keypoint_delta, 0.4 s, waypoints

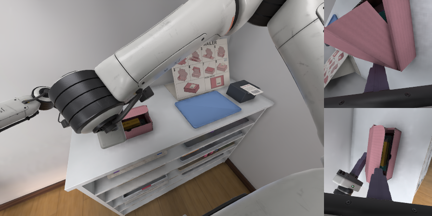R -154 295 263, -26 78 57, 32 63 -71, 0. L -211 400 418, 65 63 42, -64 75 -13, 0. Base. Head -22 42. Camera 449, 0 67 74, 100 0 0

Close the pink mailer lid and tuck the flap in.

R497558506490469527490480525 L502501498500500500500500500 B500500500
